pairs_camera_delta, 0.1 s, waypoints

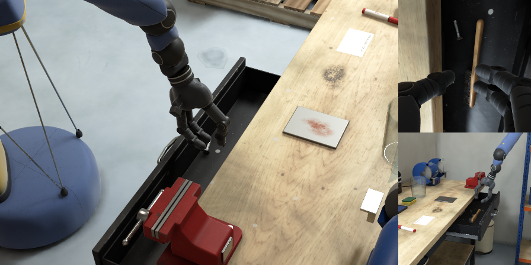R 30 17 1505, 39 79 48, -79 2 61, 30, tips 0 -27 176, 15 26 178, -15 26 178. Camera 1927, -4 -72 -69

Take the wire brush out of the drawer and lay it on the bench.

position x=+2 y=+15 z=+16 rotation rx=+0.5 ry=-0.4 rz=+0.4 grip=+1 thumb thumb_x=+0 thumb_y=+0 thumb_z=+0 index index_x=+0 index_y=+1 index_z=+0 middle middle_x=+0 middle_y=+1 middle_z=+0
